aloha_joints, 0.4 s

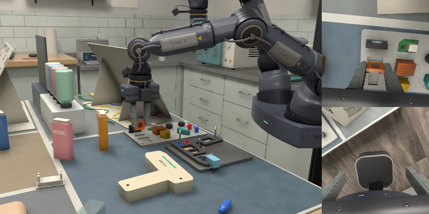R joints -29 27 6 80 -19 85 38, 445 -42 1102, 0 0 -100, 0 -100 0, 110. L joints 4 61 6 42 -26 77 -60, 662 255 901, 0 0 -100, -90 -43 0, 31. Torso joints 494. Base. Camera 652 1169 1195, -6 -96 -26, -100 5 2
[0.073, 1.062, 0.108, 0.741, -0.460, 1.351, -1.045, 0.28, -0.499, 0.478, 0.106, 1.391, -0.338, 1.485, 0.664, 1.00, 0.494, 0.000, 0.000, 0.000]

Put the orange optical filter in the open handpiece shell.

[0.167, 0.853, 0.157, 0.939, -0.484, 1.355, -1.087, 0.00, -0.500, 0.478, 0.106, 1.391, -0.338, 1.485, 0.664, 1.00, 0.494, 0.000, 0.000, 0.000]
